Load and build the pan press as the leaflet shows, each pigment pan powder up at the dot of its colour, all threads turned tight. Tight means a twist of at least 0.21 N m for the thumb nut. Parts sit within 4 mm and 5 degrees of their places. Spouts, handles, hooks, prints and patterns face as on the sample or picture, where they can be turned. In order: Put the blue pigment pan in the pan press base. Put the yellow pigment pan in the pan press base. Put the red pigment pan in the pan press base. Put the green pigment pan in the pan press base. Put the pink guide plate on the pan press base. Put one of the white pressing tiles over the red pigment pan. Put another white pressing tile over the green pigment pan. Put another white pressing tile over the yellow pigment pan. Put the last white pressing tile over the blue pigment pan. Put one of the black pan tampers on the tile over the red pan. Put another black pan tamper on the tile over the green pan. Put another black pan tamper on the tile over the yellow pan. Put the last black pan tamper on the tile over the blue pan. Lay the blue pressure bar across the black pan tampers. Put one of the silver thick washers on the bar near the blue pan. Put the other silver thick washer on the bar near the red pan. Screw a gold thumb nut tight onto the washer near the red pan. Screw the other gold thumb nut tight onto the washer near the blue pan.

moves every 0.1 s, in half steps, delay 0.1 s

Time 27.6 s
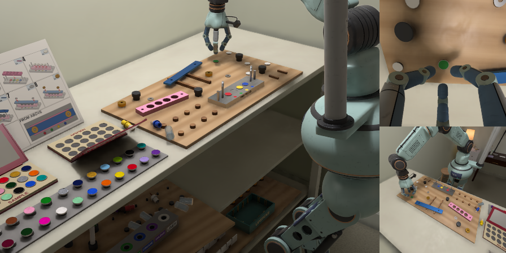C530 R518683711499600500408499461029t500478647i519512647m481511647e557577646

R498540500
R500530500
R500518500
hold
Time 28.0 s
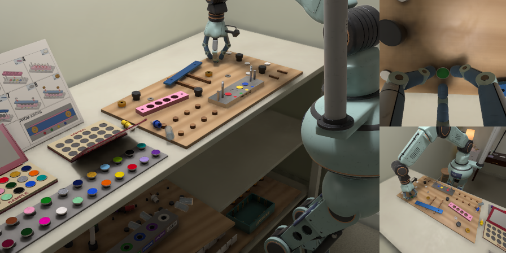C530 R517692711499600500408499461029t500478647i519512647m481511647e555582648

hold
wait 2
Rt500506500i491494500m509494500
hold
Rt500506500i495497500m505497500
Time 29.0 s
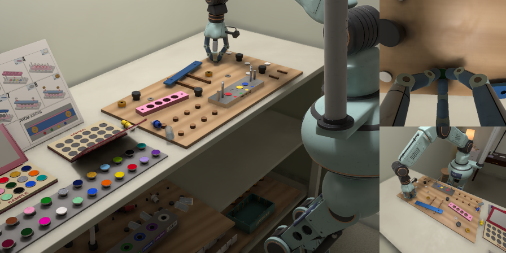C530 R517692711499600500408499461010t500486646i511507646m489506646e555582648

Rt500507497i490494495m510495495
Rt500508497i489494495m511494495
Rt500509496i488493494m512493494
Rt500510496i487492493m513492493
R501500492t500511495i486492492m514492492
R503492478t500512494i485491491m515491491
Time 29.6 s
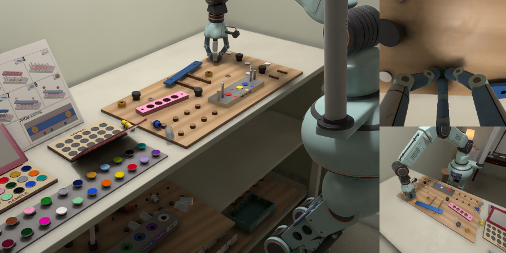C530 R517692711499600501408499461009t500486647i510506647m490506647e555581647

R505484458500502500500i484491490m516490490
R508478438i485491490m515491490
R510480423t500511494i486492491m514491491
R512482409498502500500t500510495i487492492m513492492
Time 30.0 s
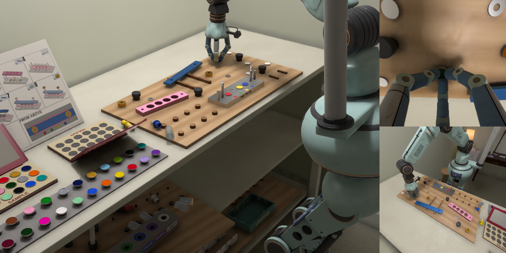C530 R519688701499600501407499462009t500486647i510506647m490506647e556570641

R511484403
R512486401i488493492
R511488403500502500500
R514490401i488493493
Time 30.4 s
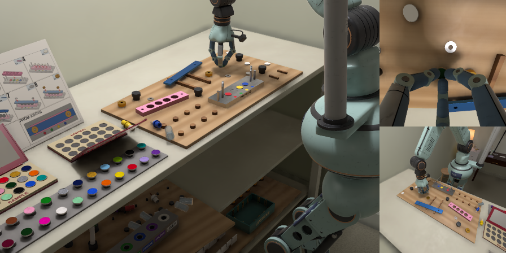C530 R522685680499600501407499463009t500486647i510506647m490506647e557557630

R514492401498502500500
R514492401
R513494403498502498500
R513496403
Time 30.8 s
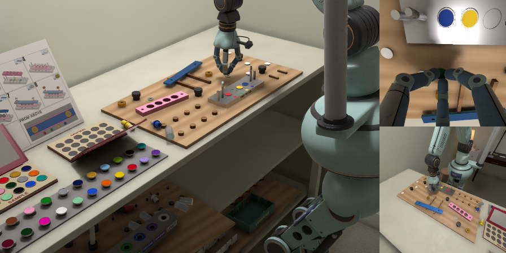C530 R525683661498600501407499465009t500486647i510506647m490506647e558549622

R511500407498502500500
R509504418
R507506440
R506510462
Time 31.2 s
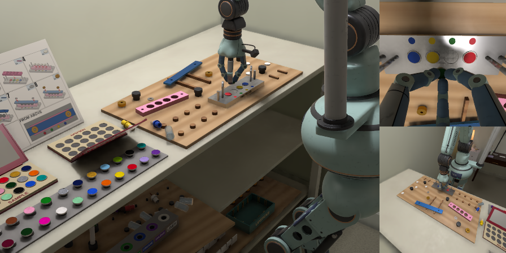C530 R528683640499600501406499466009t500486647i510506647m490506647e559543612

R503510480
hold
R500500500500502500500
hold
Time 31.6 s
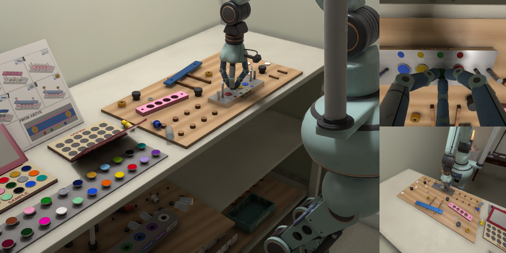C530 R528685636499600500406499466009t500486647i510506647m490506647e558543611

R500500500
hold
R500504500
R502508500
R504512501
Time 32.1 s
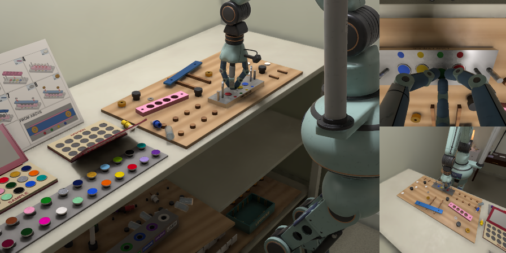C530 R528685636499600501406499467009t500486647i510506647m490506647e558544612

R502512500
R500508500
hold
hold
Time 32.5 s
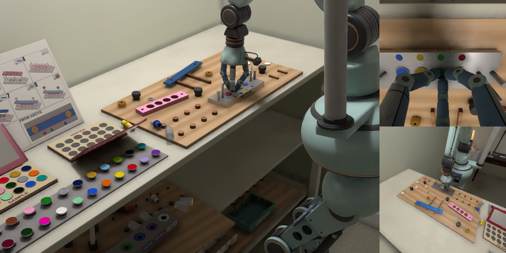C530 R529687636499600501406499467009t500486647i510506647m490506647e557545613

hold
Rt500508496i490494494m511494493
R500498500t500502498i497498497m503498497
Rt500494499i506503499m494503499
Rt500492500i509505500m491505500
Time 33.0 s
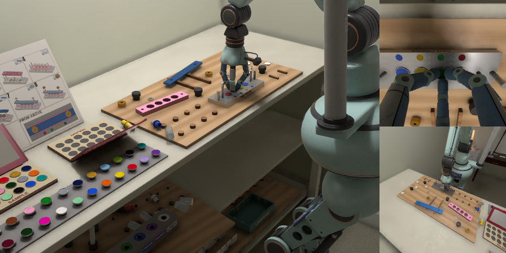C530 R529687636499600501406499467010t500485646i511506646m490506646e557545613

Rt500491501i510506501m490506501
Rt500496501i506503501m494503501
hold
hold
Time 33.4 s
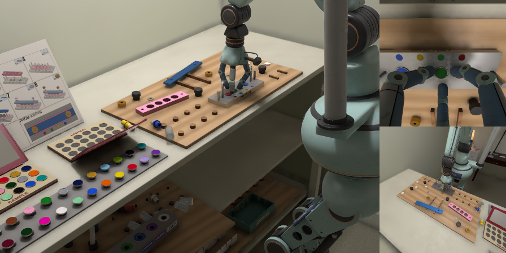C530 R529687636499600501406499467029t500478647i519511646m481511647e557545613

R500482500t500494500i505503500m495503500
R500462500t500482500i515509500m484509500
R498440498500506500500t500478500i519511500m481511500
R494426497500516500500
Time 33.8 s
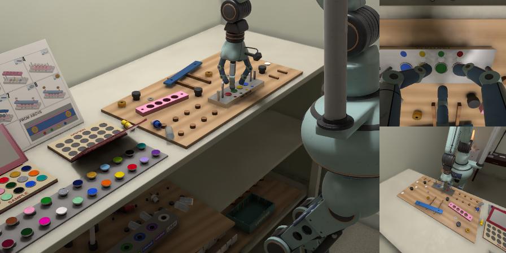C530 R528679636499600501405499468056t500463647i530517647m469517647e562540609

R480426497500524500500
R463438492498532500500
R445458487498536500500
R433474485500536500500
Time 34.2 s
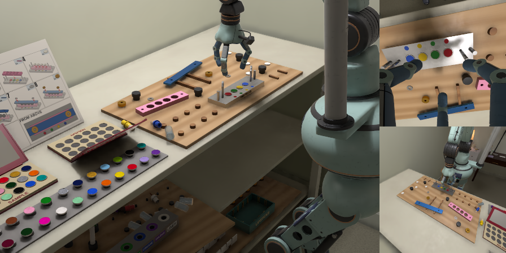C530 R521666634499600500401499490074t500455647i539522647m461522647e566535602

R428488484500536500500
R426498484500536500500
R426508484500536500500
R425512486500536502500
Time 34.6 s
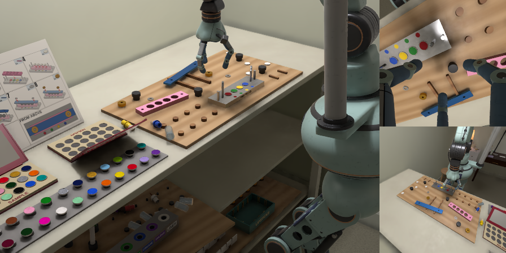C530 R507665631500600501401500514074t500455647i539522646m461522647e561538602

R428516484500536502500
R428518484500538502500
R428520484500538502500
R430524485500536502500
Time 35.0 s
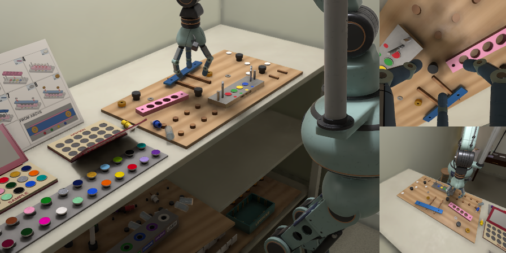C530 R489669627500600500410499544074t500455647i539522646m461522647e548546602

R430526485500536502500
R433528485500536500500
R435532486500536500500
R439536486500534502500
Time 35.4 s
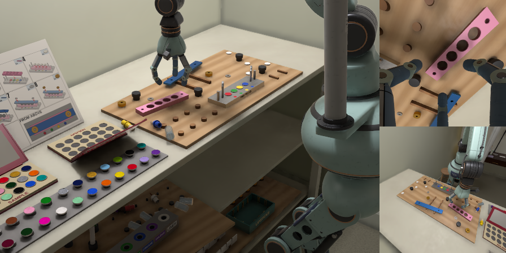C530 R475675623500600500425500566074t500455647i539522646m461522647e538555602

R455532491500526502500
R474524496500516502500
R490512498
hold
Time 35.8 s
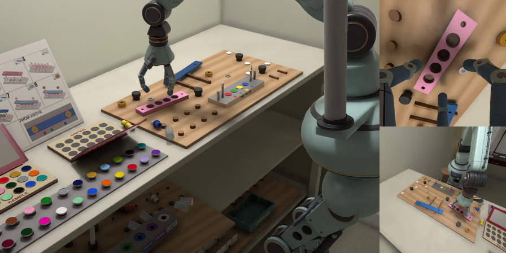C530 R468680622500600500435500576074t500455647i539522646m461522647e532561602

hold
R500500500
R500504500
R500520498
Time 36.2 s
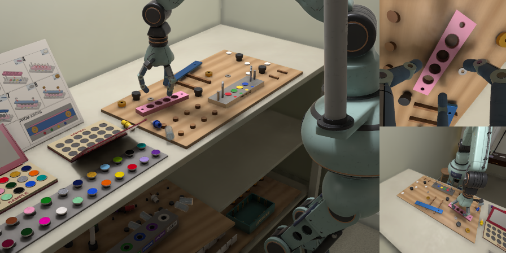C530 R468681621499600500435500576074t500455647i539522646m461522647e532562602

R499536496
R499542496
R498538500
R500528500
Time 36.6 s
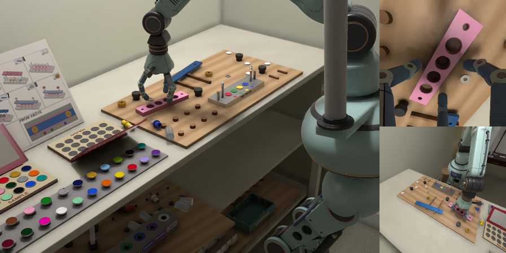C530 R468689621499600500435500576074t500455647i539522646m461522647e529566603

R500520500
hold
hold
hold
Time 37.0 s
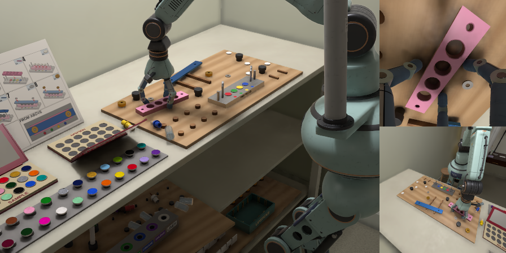C530 R468691621499600500435500576074t500455647i539522646m461522647e528568603

hold
Rt500505500i496498500m505498500
hold
Rt500505500i496498500m505497500
Rt500505500i496498500m505497500
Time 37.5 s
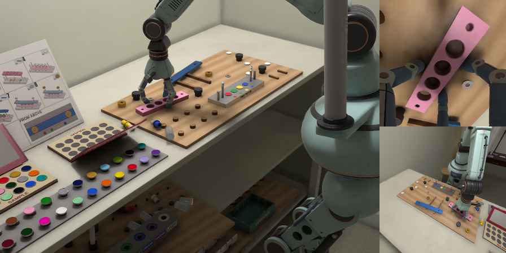C530 R468691621499600500435500576065t500459647i536521647m465520647e528568603

Rt500505500i496498500m505497500
Rt500505500i496498500m505497500
Rt500502500i496497500m505497500
Rt500500499i496497500m500499500
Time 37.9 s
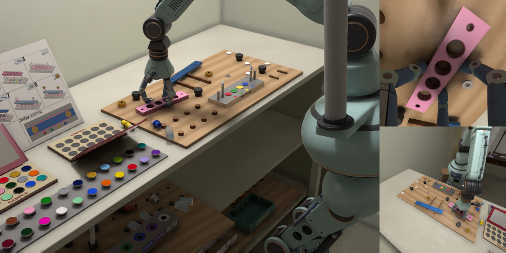C530 R468691621499600500435500576056t500463647i531518647m470518647e528568603

Ri496497500
Ri495497500
hold
Rt500500501i495497500
Ri495497499
Ri495496499
Ri495496500
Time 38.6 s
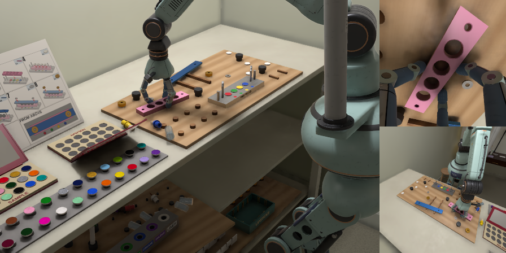C530 R468691621499600500435500576054t500461647i525516647m469517647e528568603

Rt500508498i493495498m509496498
Rt500515496i486491494m516491494
Rt500520494i480487490m522488491
Rt500519494i482486490m515489493
Rt500521493i485484491m510490495
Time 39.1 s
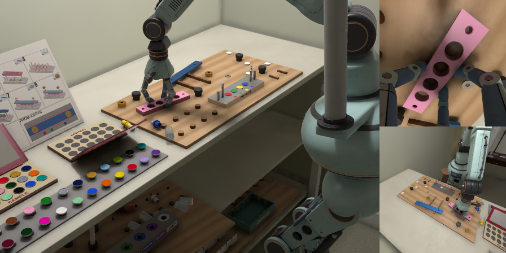C530 R468691621499600500435500576040t500463647i517515645m481514644e528568603

Rt500520494i491485494m506489497
Ri492484494m505489497
hold
R502498500i493483494m505488497
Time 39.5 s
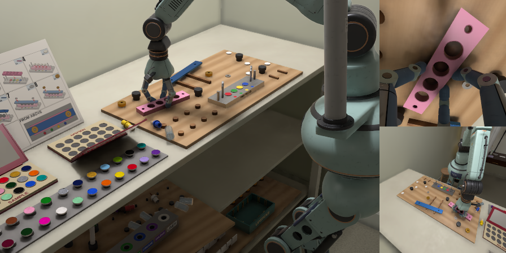C530 R468691621499600500435500576038t500463647i516514645m482514644e528568603

R504482501
R510464504i494482494m504488497
R533452509500498500500
R558446517498494500500
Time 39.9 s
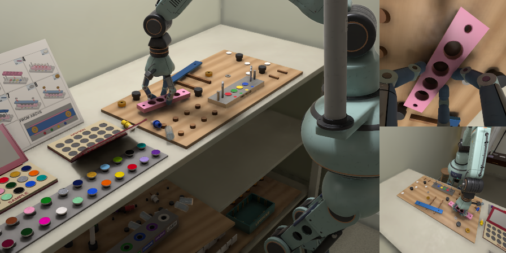C530 R469686621499600500434499576038t500462647i516513645m482513644e532562603

R581448525498492498500t500521493i495482494m502488496
R593452529498492498500
R599460530498492498500
R601466530498492498500i496482494m500488497
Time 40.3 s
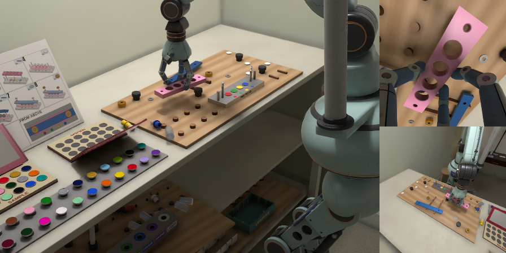C530 R487676627499600499430500572039t500461647i517512645m482512644e546549604

R602470530497492495500
R604472531497492495500
R606480533498492498500t500523493i496484495m499487498
R602486530498492498500
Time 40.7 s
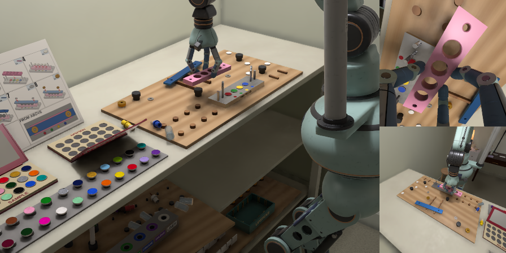C530 R509669634501600497426502567039t500461647i517512645m481512644e559540605

R593496527498492498500
R577508522498494498500
R548516514
R523518508500498498500
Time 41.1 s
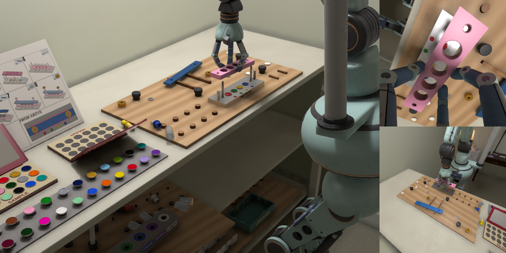C530 R526669640501600496423503564039t500461647i516512645m480511644e566537607

R508512503
hold
R500500498500500498500
hold
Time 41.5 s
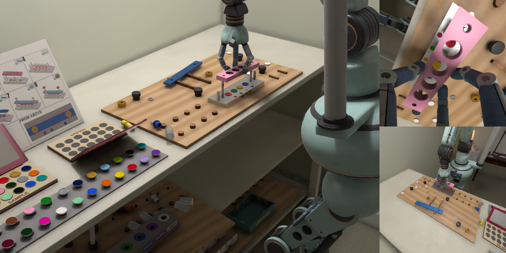C530 R530672641502600497422504563039t500461647i516512645m480511644e565538608

R500500500
R500500502
R497500506502500498500
R495500507507498497500
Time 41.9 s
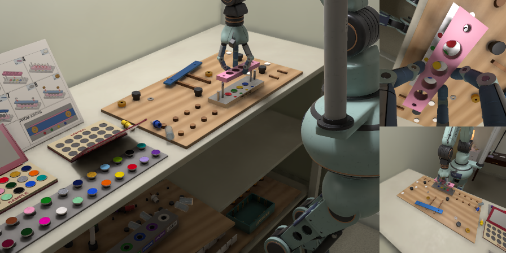C530 R530672641503600497422504563039t500461647i516512645m480511644e565538608

R495506505
R498512502
R500516500
R500524500
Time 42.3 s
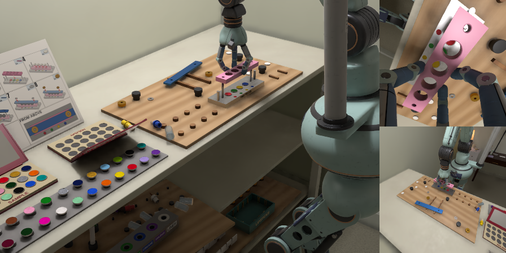C530 R529673642504600500422503562039t500461647i516512644m480511644e564539609

R500532500t500522494i487490493m512493494
R502538500
R502532500
hold
